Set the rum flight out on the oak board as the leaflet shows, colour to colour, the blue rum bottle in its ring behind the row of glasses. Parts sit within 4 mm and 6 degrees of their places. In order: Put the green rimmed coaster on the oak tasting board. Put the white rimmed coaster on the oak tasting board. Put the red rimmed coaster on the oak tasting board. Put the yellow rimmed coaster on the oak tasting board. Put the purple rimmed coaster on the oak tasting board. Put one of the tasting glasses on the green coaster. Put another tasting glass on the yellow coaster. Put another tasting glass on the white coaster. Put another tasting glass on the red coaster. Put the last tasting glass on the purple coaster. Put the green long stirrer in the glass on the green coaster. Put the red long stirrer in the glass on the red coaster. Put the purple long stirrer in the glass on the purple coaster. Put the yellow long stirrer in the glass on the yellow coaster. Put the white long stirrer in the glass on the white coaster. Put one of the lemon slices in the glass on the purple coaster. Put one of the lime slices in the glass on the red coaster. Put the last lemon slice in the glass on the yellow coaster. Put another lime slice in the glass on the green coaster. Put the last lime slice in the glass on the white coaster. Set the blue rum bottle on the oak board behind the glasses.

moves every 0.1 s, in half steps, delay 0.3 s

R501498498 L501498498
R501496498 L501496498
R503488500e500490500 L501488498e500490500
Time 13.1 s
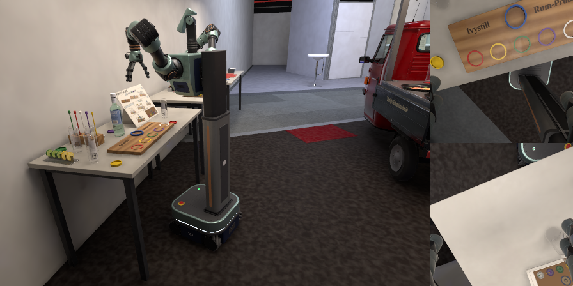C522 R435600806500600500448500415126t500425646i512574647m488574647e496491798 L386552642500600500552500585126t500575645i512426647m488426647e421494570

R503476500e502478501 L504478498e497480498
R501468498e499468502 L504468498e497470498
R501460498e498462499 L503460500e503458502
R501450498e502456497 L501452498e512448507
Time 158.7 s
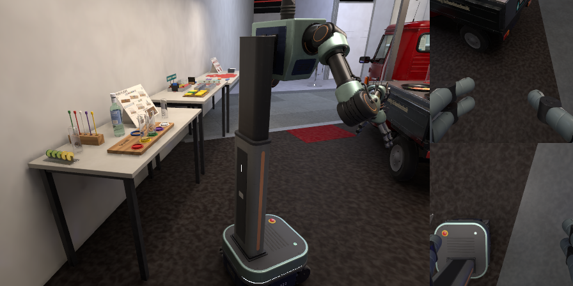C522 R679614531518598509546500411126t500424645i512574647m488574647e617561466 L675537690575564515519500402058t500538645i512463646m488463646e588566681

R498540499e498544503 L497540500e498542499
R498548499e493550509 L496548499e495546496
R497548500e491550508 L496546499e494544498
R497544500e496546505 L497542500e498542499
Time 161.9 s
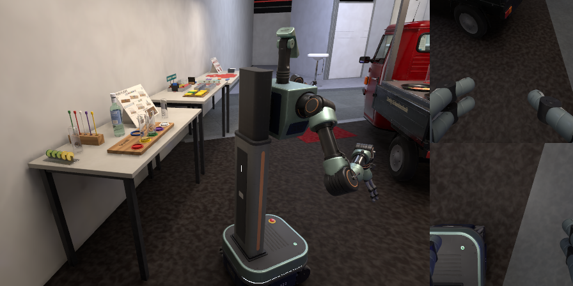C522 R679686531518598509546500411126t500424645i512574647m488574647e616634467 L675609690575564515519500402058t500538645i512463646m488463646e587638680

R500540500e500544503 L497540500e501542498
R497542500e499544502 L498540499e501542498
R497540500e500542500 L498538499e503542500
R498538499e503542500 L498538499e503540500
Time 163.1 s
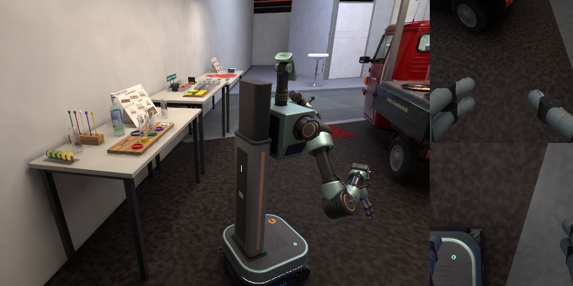C522 R679710531518598509546500411126t500424645i512574647m488574647e618658465 L675633690575564515519500402058t500538645i512463646m488463646e588662681

hold
hold
R499502502
R499508502e498512503 L498506499e501508498
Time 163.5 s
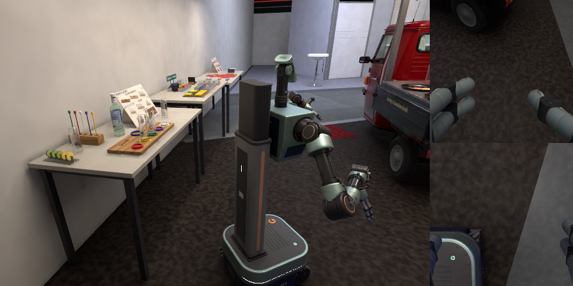C522 R679711531518598509546500411126t500424645i512574647m488574647e618658465 L675634690575564515519500402058t500538645i512463646m488463646e588663681

R498516499e500518500 L498516499e501518498
R498526499e501528498 L497526500e500528500
R500534500e502538501 L497534500e500536500
R500542500e498546503 L497542500e498542499
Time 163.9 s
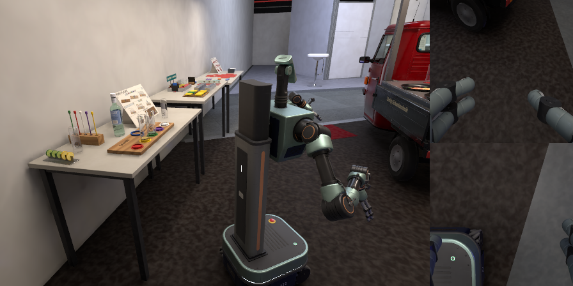C522 R679713531518598509546500411126t500424645i512574647m488574647e617660466 L675636690575564515519500402058t500538645i512463646m488463646e588665681

R498548499e491552508 L498548499e495546496
R497548500e491550508 L498548499e495546496
R498540499e498542503 L500540500e498542499
R498540499e499542502 L499540502e500542500
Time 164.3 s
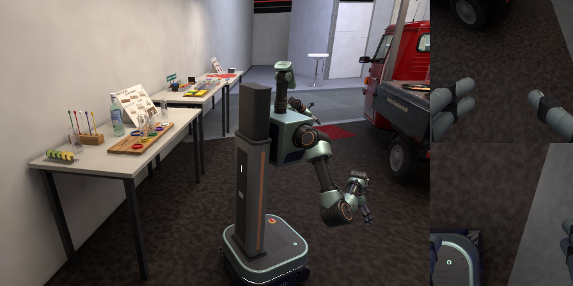C522 R679723531518598509546500411126t500424645i512574647m488574647e616670466 L675646690575565515519500402058t500538645i512463646m488463646e587674680

R500540500e499542502 L497540500e500542500
R500540500e499544502 L498540499e500542500
R498538499e500542500 L498538499e503540500
R497538500e499542502 L498538499e500540500
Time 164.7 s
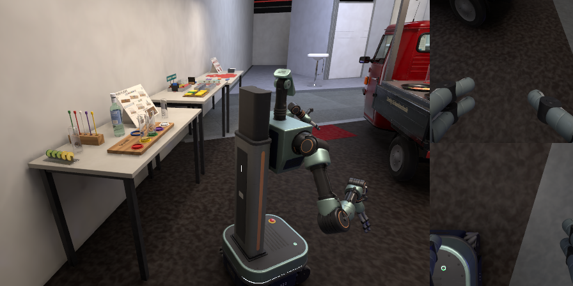C522 R679732531518598509546500411126t500424645i512574647m488574647e616679467 L675655690575564515519500402058t500538645i512463646m488463646e587683680

R497538500e500542500 L497538500e500540500
R500540500e500542500 L497540500e500542500
R500540500e503542500 L500538500e503542500
R500538500e502542501 L500538500e503542500
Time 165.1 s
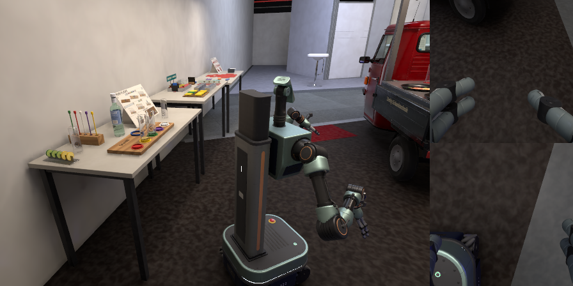C522 R679741531518598509546500411126t500424645i512574647m488574647e616688467 L675664690575564515519500402058t500538645i512463646m488463646e587692680

R498540499e499542502 L498540499e500542500
R498538499e500540500 L497538500e500540500
R498540499e500542500 L497538500e500542500
R500540500e499544502 L498540499e500542500
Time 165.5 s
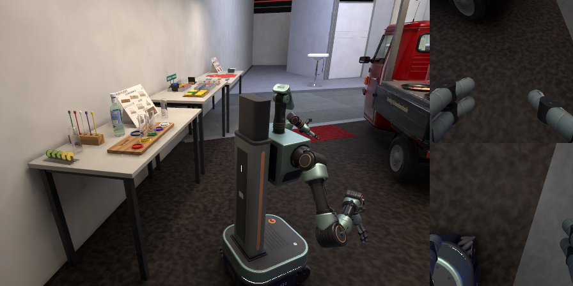C522 R679750531518598509546500411126t500424645i512574647m488574647e616697467 L675673690575564515519500402058t500538645i512463646m488463646e587701680

R500540500e500544503 L498540499e501542498
R500536500e502540501 L500538500e501540498
R498538499e500540500 L499538502e500540500
R498538499e500540500 L497538500e500540500
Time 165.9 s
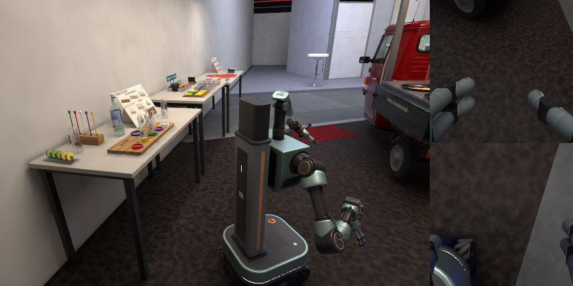C522 R679759531518598509546500411126t500424645i512574647m488574647e616706467 L675682690575564515519500402058t500538645i512463646m488463646e587710680

R500538500e500542500 L498538499e500540500
R499536502e503540500 L498536499e503540500
R497528500e509532492 L500528500e509536502
R498518499e509522492 L500518500e510526503
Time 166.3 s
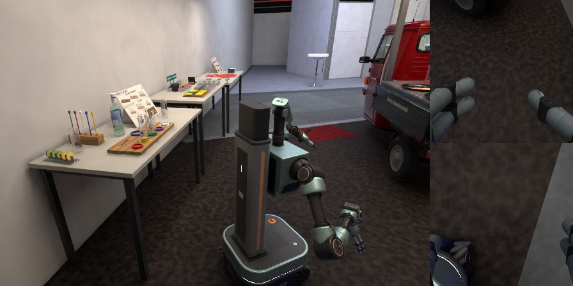C522 R679768531518598509546500411126t500424645i512574647m488574647e616715467 L675691690575564515519500402058t500538645i512463646m488463646e587719680

R501508498e505512497 L498508499e504512501
R500502500 L497502500
hold
hold
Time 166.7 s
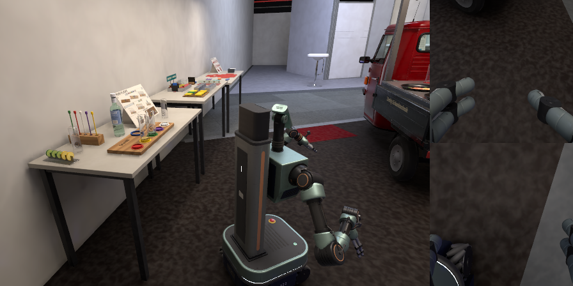C522 R679772531518598509546500411126t500424645i512574647m488574647e618719465 L675695690575564515519500402058t500538645i512463646m488463646e588724681

R500498500 L497502500t500501500i500499500m500499500
R506488505501498498500 L488512499499500504500t500504500i500496500m500496500
R516476512502498497500 L480526497498502509500
R527460521502496494500 L470542497497504513500
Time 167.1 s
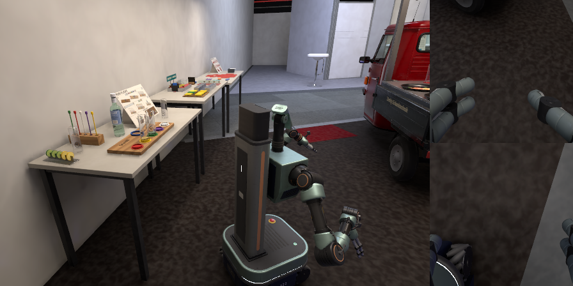C522 R679772531518598509546500411126t500424645i512574647m488574647e617720466 L675696690575564515519500402058t500538645i512463646m488463646e588724681

R535446527503496492500 L460556496498504516500
R544436532506494489500 L450570496497504520500
R548428535507494488500 L442578496496504525500
R550422539508494486500 L440582496495506526500
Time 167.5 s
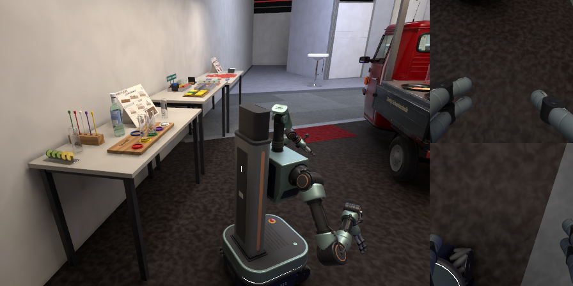C522 R685764536521597511548500412126t500424645i512574647m488574647e623721468 L669705690569571512517500401065t500541645i512460646m488459646e579725683

R550422539510494485500 L441582494495506526500
R550420539511494483500 L439586493496506528500
R549422538511496483500 L441582494497506526500
R549420538511496483500 L441584494496506528500
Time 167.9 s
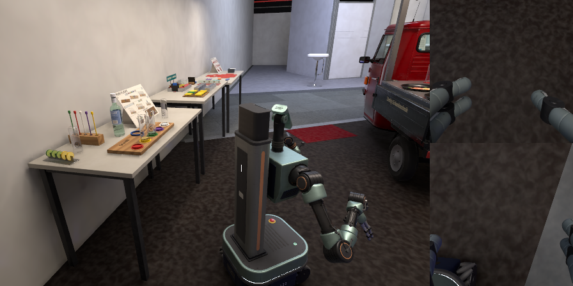C522 R696748544530593519552500415126t500424645i512574647m488574647e634725476 L656723689555583507513500401065t500542645i512459646m488459646e563725687

R547420537512496481500 L442584496496504528500
R546420539513496480500 L442584496496504528500
R546420539513496480500 L442584496497504526500
R548420540513496480500 L442586493499506527500
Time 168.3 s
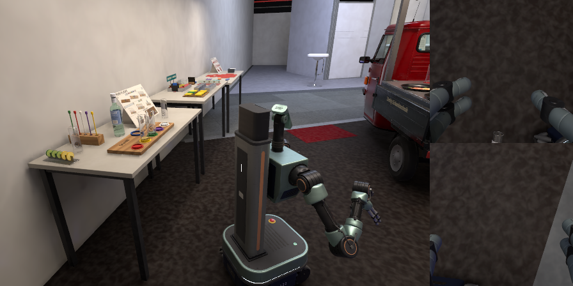C522 R707731553541587527555500416126t500424645i512574647m488574647e644727486 L643742687537593503509500400065t500542645i512459646m488459646e552726685

R548420540513496480500 L442586493499506527500
R546422539513496480500 L444584494499504524500
R543424536513496480500 L444584494500502523500
R540430534511498483500 L442588493498502522500
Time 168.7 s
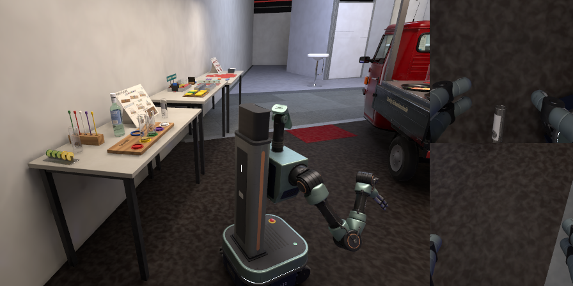C522 R718713562552577537558500418126t500424645i512574647m488574647e654727499 L630761686518598501505500400065t500542645i512459646m488459646e545730677

R531444529510498487500 L444586494500504520500
R521460522507498491500 L444586494501504518500
R513474513505498494500 L445584492499502517500
R506486505 L445584492500502516500
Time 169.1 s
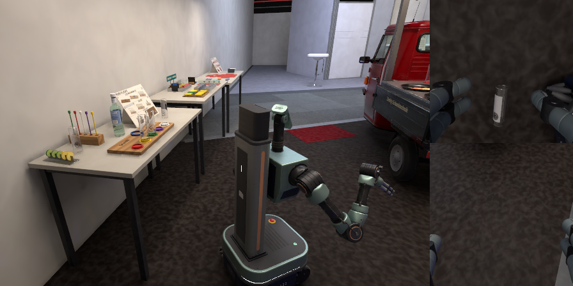C522 R726699569559567544560500420126t500424645i512574647m488574647e662725511 L617780685502600500503499400065t500542645i512459646m488459646e540734668

R502494501501500498500 L444586494500502516500
L445586492500500516500
L445586492502500514500
L445588492500502513500
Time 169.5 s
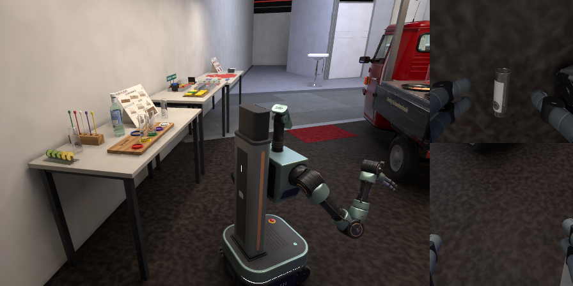C522 R728695571561565546560500420126t500424645i512574647m488574647e664724513 L605799683489599499501499400065t500542645i512459646m488459646e536737659

L447582494500502513500
L454574494501502511500
L461562495502500507500
L472546496500500503500
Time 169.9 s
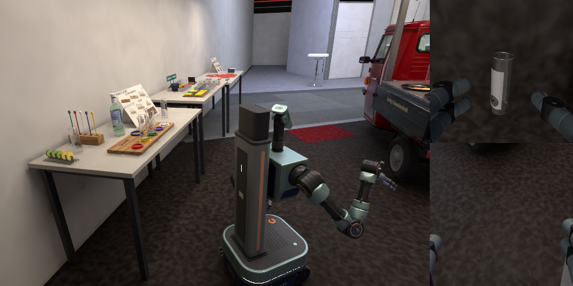C522 R728695571561565546560500420126t500424645i512574647m488574647e663724513 L593818682478598499501499400065t500542645i512459646m488459646e535739652

L483528499500500503500
L493512499
L498504499
hold
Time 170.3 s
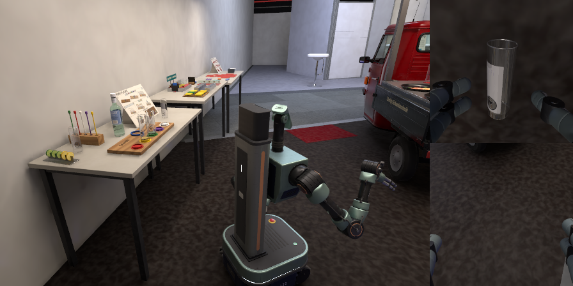C522 R728695571561565546560500420126t500424645i512574647m488574647e663724513 L586829681474597500500500400065t500542645i512459646m488459646e536740649

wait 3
L500498500
L503496500
hold
hold
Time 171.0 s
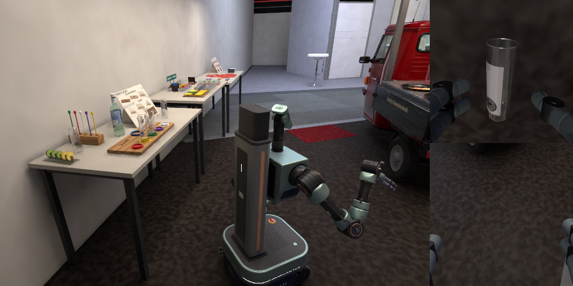C522 R728695571561565546560500420126t500424645i512574647m488574647e663724513 L586830681474597500500500400065t500542645i512459646m488459646e537740649

hold
L493514502
L486530505
L482548504500502500500
L480562502
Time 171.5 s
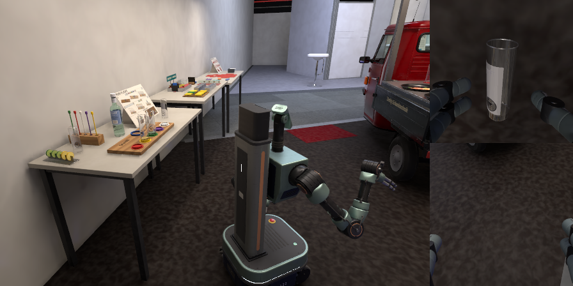C522 R728695571561565546560500420126t500424645i512574647m488574647e663724513 L586830681474597500500500400065t500542645i512459646m488459646e537740649

L482562501
L483558499t500496500i500504500m500504500
L488544499t500488500i500512500m500512500
L493528499
